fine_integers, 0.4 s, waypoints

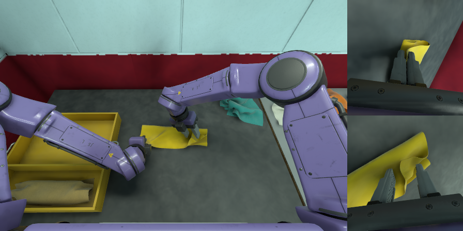R 455 -78 37, -15 -41 -90, -31 -84 43, 41. L 419 127 32, 68 0 -74, 74 0 68, 6. Base. Head 0 54. Camera 123 0 637, 58 0 -81, 0 -100 0
45510,-7782,3664,26558,-4788,-1098,4086,41945,12655,3182,17834,17902,6960,617,0,0,0,-3,9507

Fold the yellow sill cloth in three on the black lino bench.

45045,-9138,3532,26568,-4789,-1078,4086,41916,12690,3211,17833,17901,6961,183,-3,0,2,-31,9489
